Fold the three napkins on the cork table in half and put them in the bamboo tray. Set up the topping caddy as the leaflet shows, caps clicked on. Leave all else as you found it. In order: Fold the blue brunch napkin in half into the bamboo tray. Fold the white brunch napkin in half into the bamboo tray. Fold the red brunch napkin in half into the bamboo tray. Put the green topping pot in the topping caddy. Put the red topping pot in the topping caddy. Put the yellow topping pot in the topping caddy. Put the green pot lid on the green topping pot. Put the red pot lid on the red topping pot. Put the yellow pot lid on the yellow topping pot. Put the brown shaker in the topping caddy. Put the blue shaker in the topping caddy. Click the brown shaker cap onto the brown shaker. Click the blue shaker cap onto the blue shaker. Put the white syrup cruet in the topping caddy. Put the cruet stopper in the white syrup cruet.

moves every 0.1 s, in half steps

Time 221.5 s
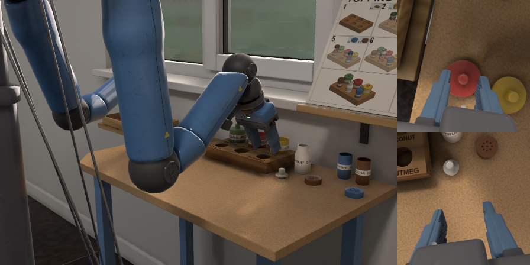C515 R542586536533588532570500429048e477574463 L467603653534588532569500427034e412568564

L516536512
L512526508
L504514504
hold
L500498500
hold
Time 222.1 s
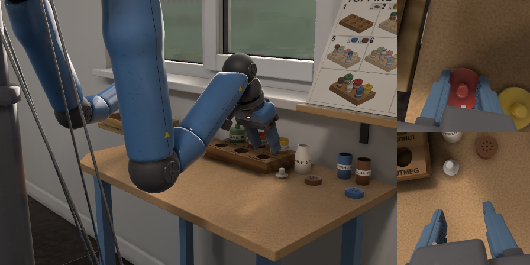C515 R542586536533588532570500429048e477574463 L469609656534588532569500427034e413567566

L500498500500500500466
hold
L500500500
hold
hold
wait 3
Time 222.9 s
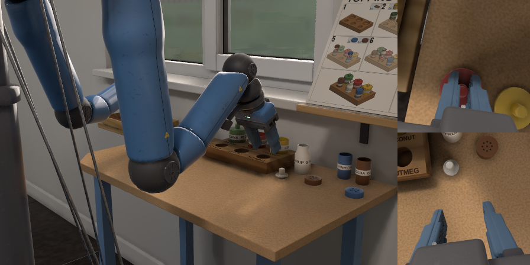C515 R542586536533588532570500429048e477574463 L469609656534588532569500427014e413567566

L500478500
L504456498
L514444494
L526440484
L547448468
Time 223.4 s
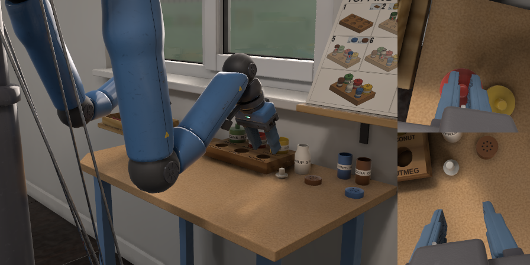C515 R542586536533588532570500429048e477574463 L473598654534588532569500427014e415566567

L564462450
L569474444
L566482444
L565488443
L566488441
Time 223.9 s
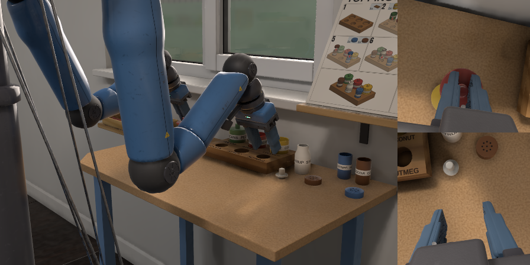C515 R542587536533588532570500429048e477574463 L491591639534588533569500427014e422566563

L566490441
L568490440
L568492440
L568492440
L568492443
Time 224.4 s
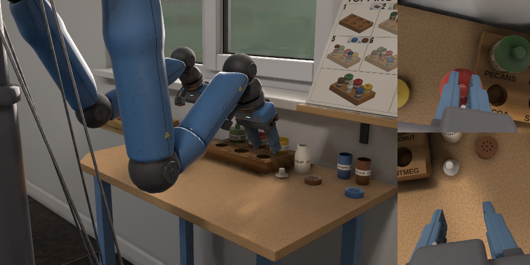C515 R542586536533588532570500429048e477574463 L508589624534588533569500427014e430565559

L568492446
L571492448
L574494451
L578494458
L581494467
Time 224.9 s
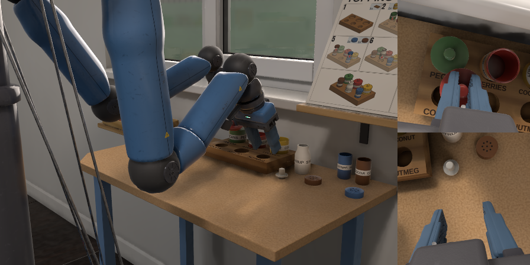C515 R542586536533588532570500429048e477574463 L528587610534588533569500428014e442560556

L580496479
L576500492
L551508499
L521514501
L504510501
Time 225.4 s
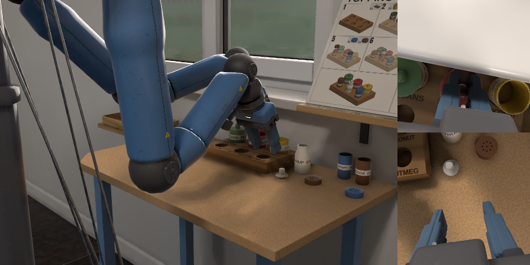C515 R542587536533589532570500429048e477574463 L546588606534588532569500427014e454551557

L499502501500500500500
hold
hold
hold
L499502499
L499506499
